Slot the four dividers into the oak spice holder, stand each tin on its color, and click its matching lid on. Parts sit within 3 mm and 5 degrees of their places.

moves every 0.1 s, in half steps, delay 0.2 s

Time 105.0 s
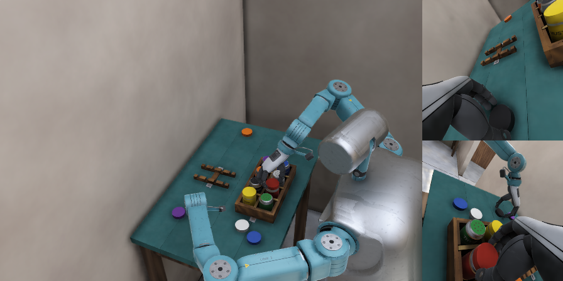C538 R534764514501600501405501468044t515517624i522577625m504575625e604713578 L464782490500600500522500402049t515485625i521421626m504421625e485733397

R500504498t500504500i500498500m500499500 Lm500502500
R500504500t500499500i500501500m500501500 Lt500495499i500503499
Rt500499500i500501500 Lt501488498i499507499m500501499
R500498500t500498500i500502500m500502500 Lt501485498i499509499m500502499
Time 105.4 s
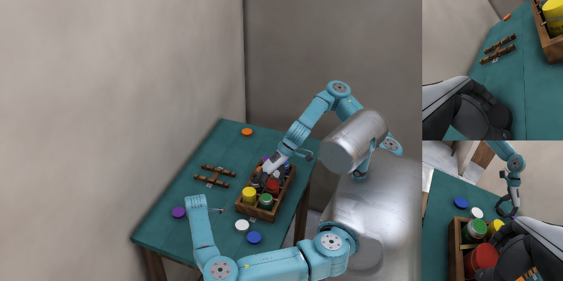C538 R534765514501600501405501468046t515516625i522577625m504576625e603714578 L464784490500600500522500402047t515486625i521423626m504424625e485734397

R500484500i500502500m500502500 Lm500503499
R496468499499500502500 Lt500487498i500510498m501505499
R473470492497500511500t500499500
R453482487494500518500m500501500
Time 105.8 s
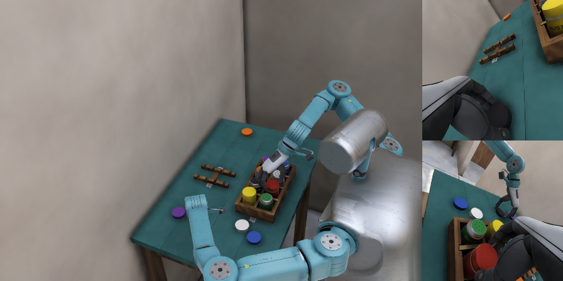C538 R534763514500600501405501468049t515514625i522579625m504578625e603714578 L464784490500600500522500402044t515483624i521423626m504424625e485734397

R460500487495500514500m500501500
R476512494496500509500
R491520498
R498524499e498508500
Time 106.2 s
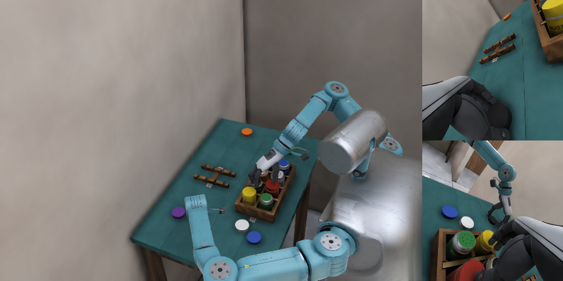C538 R527761511492600497406491468051t515513625i522580625m504579625e601714577 L464784490500600500522500402044t515484624i522424625m504425625e485734397

R500530500t500501500
R500538502 Lt502486498i499509499m500504499
R500538502
R501536504
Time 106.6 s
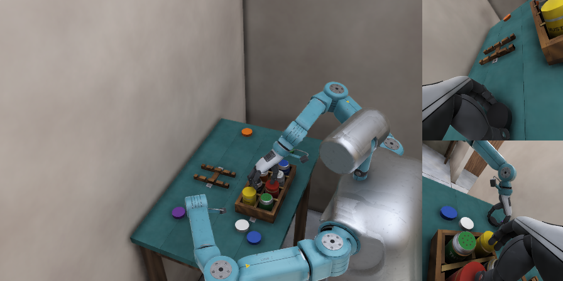C538 R526762511490599497406490468051t514513624i522580625m504579625e600715577 L465784490500600500522500402044t515484624i522424625m504425625e485734397

R499530504t502501501
R499524504 L499498502
R499518504 L501484504
R500512502t502501501 L510466508
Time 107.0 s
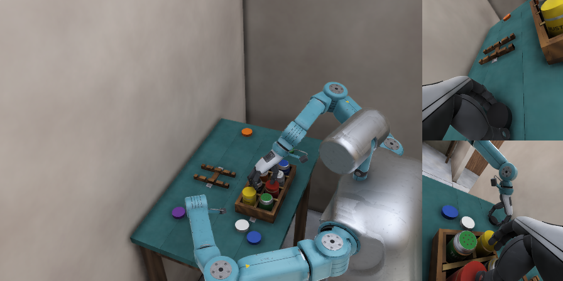C538 R526762511492600497406491468051t514513624i522580625m504579625e599715577 L465784490500600500522500402044t515484624i521424625m504425625e485734397

R500496502 L531450519
R503478505t502501501 L555442532
R513456528 L576442541e497462530
R525446551500498500500t500497500i499502500m500503500 L588446546
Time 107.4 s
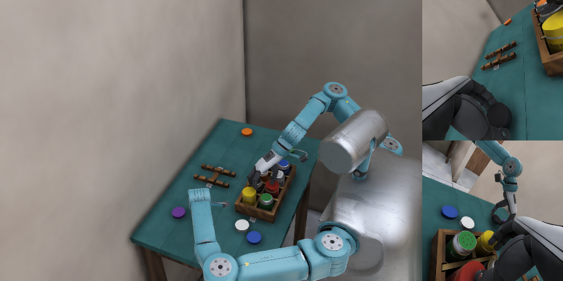C538 R526760511491600497406491468050t516514625i522580625m504579625e600714577 L471775494500600500522500402044t515484624i521424625m504425625e485730399

R538464577501496498500t499497499 L593452549
R543490592501496498500e589518525 L591456552
R549510599501496496500i500501500e596526523 L593458551
R549516599501496496500e593528516 L593458549
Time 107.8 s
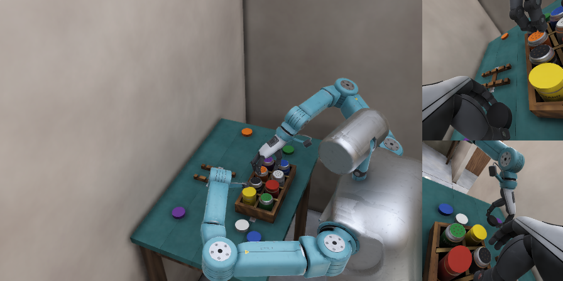C538 R533753526492600497406491466055t516512624i521582625m504582625e615715582 L489764504500600500522500402044t515484624i521424625m504425625e484723409

R549516599501496496500 L593458549
R549518599501496496500 L593464549
R547518600503496495500 L588486548
R547518600503496495500 L576512541e518488564
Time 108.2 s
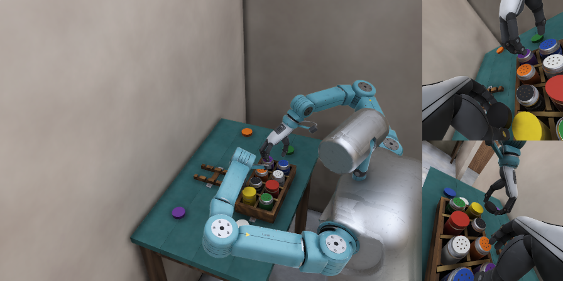C538 R542756544494600497407494464055t515511624i521582625m504582625e629719584 L506757513500600500522500402044t515484624i521424625m504425625e486717419

R547516600503496495500 L547530525e510502539
R549518599503496495500 L521532511e502510516
R546526596503496497500 L505522503
R543538590503496497500
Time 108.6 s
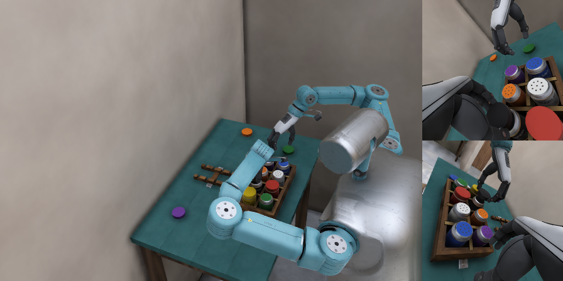C538 R553760567498600499408497461055t515511624i521582625m504582625e645726583 L519760521500600500522500402044t515484624i521424625m504425625e489715433

R537558573
R526570553501498498500
R513562528
R505544511
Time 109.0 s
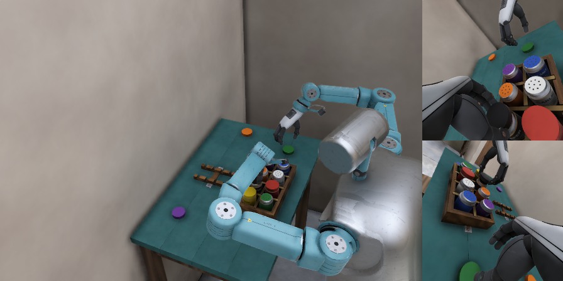C538 R561771583499600500409499459055t515511624i521582625m504582625e651730582 L520761521500600500522500402044t515484624i521424625m504425625e489716433

R500524502
hold
hold
hold
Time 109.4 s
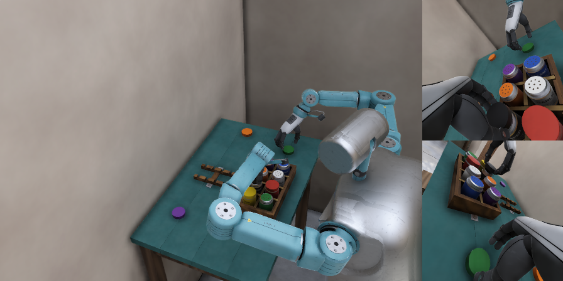C538 R561777584500600500409500458055t515511624i521582625m504582625e651731582 L520761521500600500522500402044t515484624i521424625m504425625e489716433

hold
R500514500 L498504499503500497500
R500528500t500503500i500497500m500498500 L498508499505500497500
R500534500t500506500i500495500m500495500 L497512497507500494500
R500530500i500495500 L497512497507500494500
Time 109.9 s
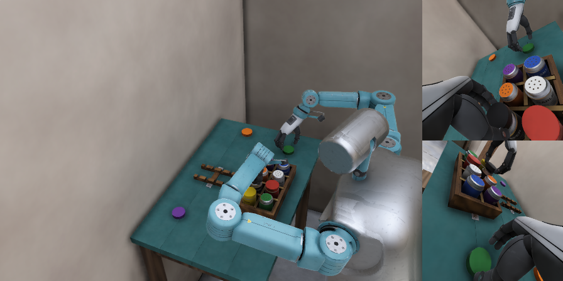C538 R561780584500600500409500459055t515512624i521582625m504582625e651732582 L519762521501600502522502402044t515484624i521424625m504425625e488717432

R500520500t500505500i500495500m500495500e498496500 L498512499
Rt500499500i500499500m500496500 L498514500502500500500
Rm500496500 L500512500
Rt500502500i500498500m500501500 L500508500t500490499i500507499m500503500
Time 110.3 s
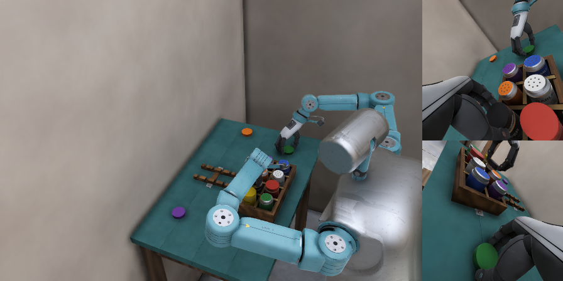C538 R561783584499600500409499458046t515515624i521578625m504576625e651732582 L519764521504600505522505402044t515484624i521424625m504425625e487720430

Rt500509499i500495499m501500500 L500504500t500497500i500502500m500501500
Rt501514499i500492499m500499500 Lt500501500i500499500m500499500
Rt501514498i500492499m500496499 L500502500t500501500
Ri500491499m500495499 L500500500t500502500i500498500m500498500
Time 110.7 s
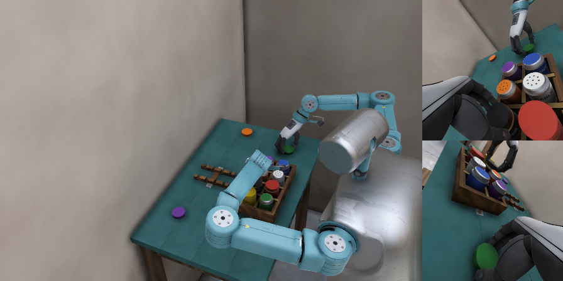C538 R561784584500600500409500458046t515516624i521577625m504576625e651732582 L519765521504600506522505402045t515485624i522423625m504425625e487720429

Rt501513498i499490499 L500488500i500498500m500498500
L501476504
L497470519503500503500m500498500
L491474537506500509500
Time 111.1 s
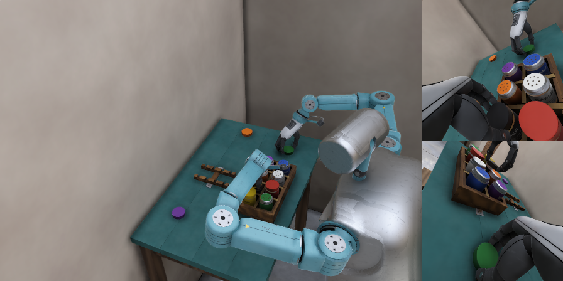C538 R561784584500600500409500459044t515517624i521577626m504576625e651732582 L519763521504600506522505403050t515486624i522421625m504422625e487719430

L490486542506500509500
L492500533506500507500m500499500
L497512519
L498518509502500501500
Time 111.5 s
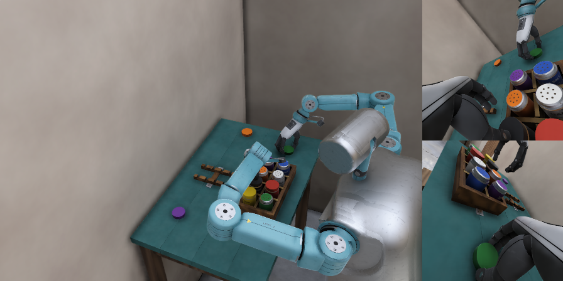C538 R561784584500600500409500459044t515517624i521577626m504576625e651732582 L517760528499600509521509403051t515487624i522420625m504421625e489718435

L500520502
L500524500t500499500
L500532500
R499498502 L498536500e498510500
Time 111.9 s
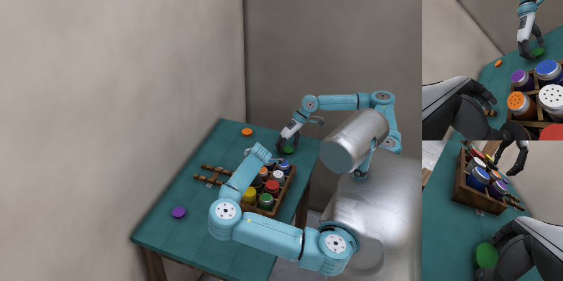C538 R561784584500600500409500459044t515517624i521577626m504576625e651732582 L517761529498599511521511403051t515487624i522420625m504420625e489719435

R499484502 L498538499
R498466499
R494438491 L496530499t502499501
R489418480 L496524501
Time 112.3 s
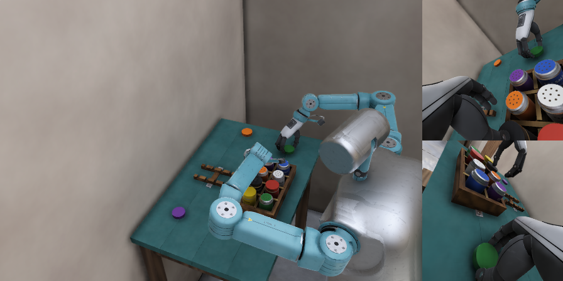C538 R562780584499600500409500459044t515517624i521577626m504576625e652731582 L517762529498600509521509403051t514486623i522420625m504420625e489719436

R480414460 L496518501t502500502
R472424439 L498510500
R463448418 L498496499
R460472405e463476507 L493480498
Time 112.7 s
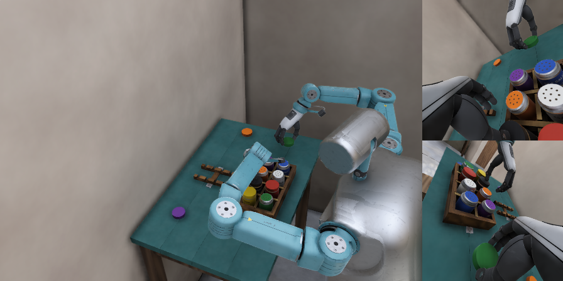C538 R558764576499600500409500459044t515517624i521577626m504576625e649728582 L517762529498600509521509403051t515486625i522420625m504420625e489718436

R458488397 L468460489
R458492395 L439452478500500500500t500503499i499497500m500497500
R456494396 L412478470
R456494396 L399506467496500499500t499502499m500498500
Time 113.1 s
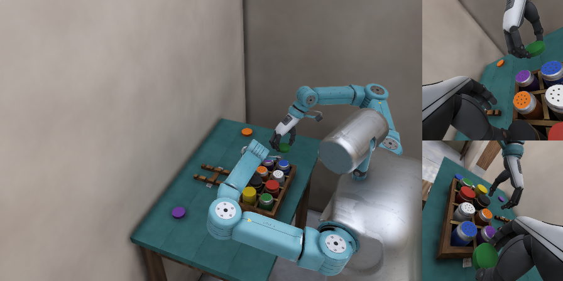C538 R550759555500600501409500459044t515517624i521577626m504576625e639723584 L511755527498600509521510403051t516486625i521420625m504420625e488716431

R458494395e421468497 L394526462i500499500
R458494397 L396528462496500499500e488522453
R458496397500500498500 L396532462496500499500e492518459
R458494397 L394530464496500499500
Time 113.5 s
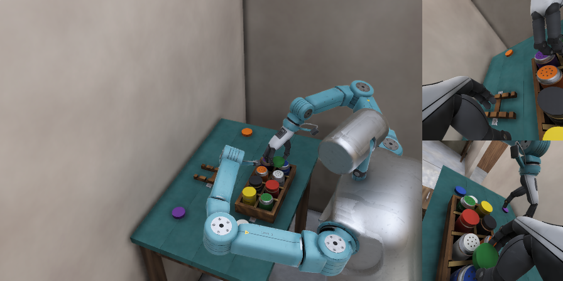C538 R541758534500600501409500459044t515517624i521577626m504576625e623717583 L490758519499600507521507402055t515488624i521418625m504418625e485721421

R458496397 L394532464496498499500
R457496400 L394530464496500501500
R459502403 L396532464496500501500
R466510414 L396534464496500501500
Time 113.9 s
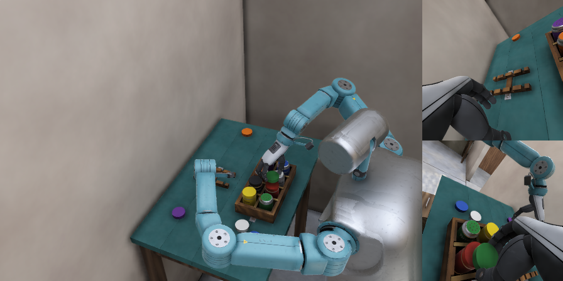C538 R532757512501600501409501459044t515517624i521577626m504576625e602711577 L468764511500600504521504402055t515488624i521418625m504418625e484726415

R475520440 L404538468496500499500
R486524468e469504483 L417540471496500501500
R495516489e491502496 L444540481
L468532489498500500500
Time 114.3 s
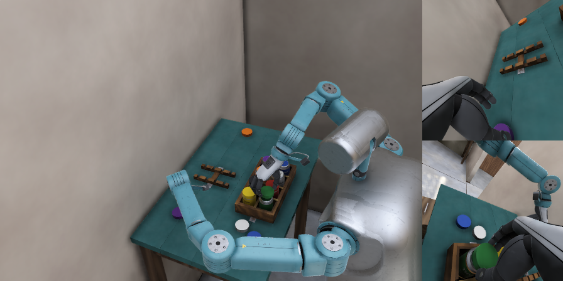C538 R527760499501600501409501459044t515517624i521577626m504576625e590710570 L448772504501600501521501402055t515488624i521418625m504418625e484731417

L487520497
R500500500
hold
hold
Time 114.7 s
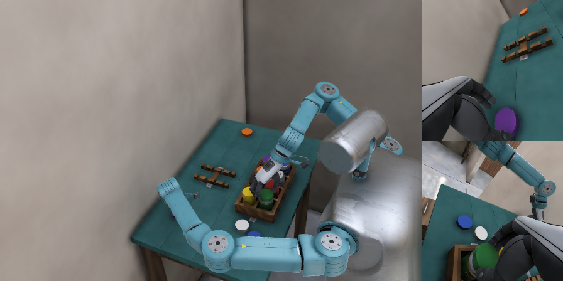C538 R527761498500600500409500459044t515517624i521577626m504576625e589710569 L444777503500600500521500402055t515488624i521418625m504418625e484733418

hold
R501508504498500500500 L500514500
R499514504497500503500 L500528500t500497500i500503500m500503500
R499518504497500503500 L500536500t500495500i500505500m500505500
R500516502 L500530500t500495500e501508498
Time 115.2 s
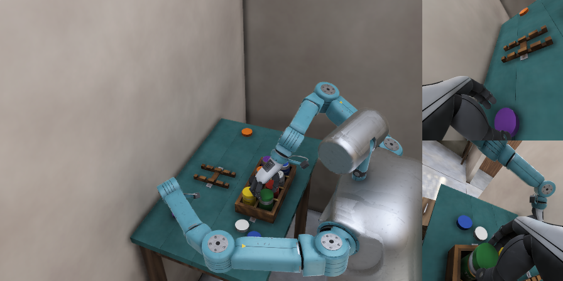C538 R527762499500600500409500459044t515517624i521577626m504576625e590711570 L444779503500600500521500402055t515488624i521418625m504418625e484735418

R500510500 L500520500t500495500i500505500m500505500
R500506498t501510499i500493499m500497500 Lt500501500i500501500m500505500
R500506498t500503500i500497500m500499500 Lm500501500
Rt500499500i500501500m500501500 Lt500495500i500503500
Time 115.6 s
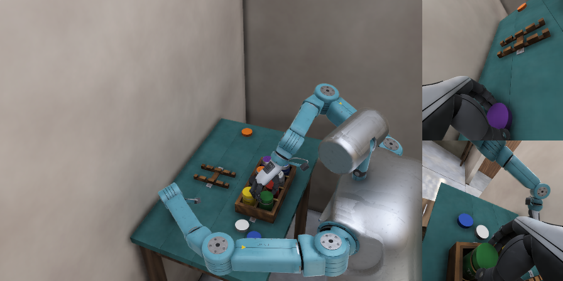C538 R527765499499600498409498459044t515517624i521577626m504576625e590713571 L444783503500600500521500402047t515485624i521422626m504423625e484736418

R500502500t500499500i500502500 Lt501488499i500506499m500501500
R500500500t500499500i500502500m500502500 Lt501485498i500509499m500503499
R500484500t500498500i500502500m500502500
R496468499m500502500 Lt501487498i500510499m500505499
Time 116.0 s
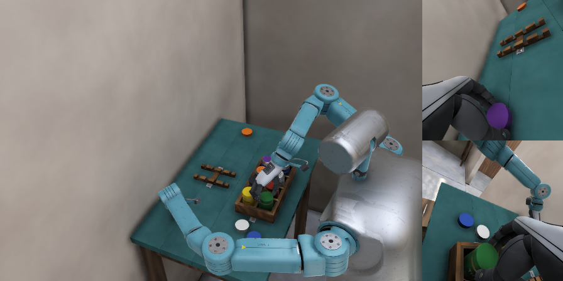C538 R527765499499600498409498459047t515515624i521578626m504577625e590713571 L444784503500600500521500402046t515484625i521423626m504423625e484736418

R475468490498500507500
R454484482495500514500m500501500
R459500483495500514500 Li499510498
R477512489498500509500
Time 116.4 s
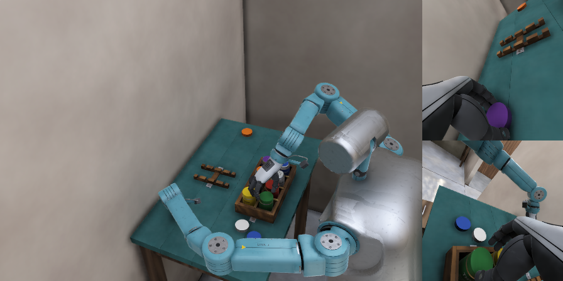C538 R523760497496600497409495459051t515513624i521580626m504579625e588712569 L444784503500600500521500402044t515483624i522423626m504424625e484736418

R491520496e494510500
R498524499e496508499
R500530502t500501500e499510502
R500536502
